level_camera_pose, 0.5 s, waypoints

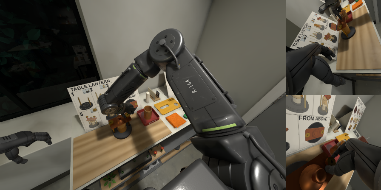R -90 454 361, 0 100 0, 63 -1 78, 14, tips 13 21 105, 12 57 105, 6 38 53, -9 36 47, -18 35 42. L -392 385 139, 1 100 0, -49 0 -87, 60, tips 13 -3 105, 20 -76 105, 5 -76 105, -9 -34 55, -18 -33 50. Base. Camera 591, 0 64 77, 100 0 0
R478614340500600500563499578014t500500500i500500500m500500500r500500500l500500500 L402596285501600500451500413060t500500500i500500500m500500500r500500500l500500500 B500500500

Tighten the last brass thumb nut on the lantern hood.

R478613340500600500458500591019t499497500i500504500m500499500r501498501 L402596285501600500450500413061m500500499r500500499l501499499
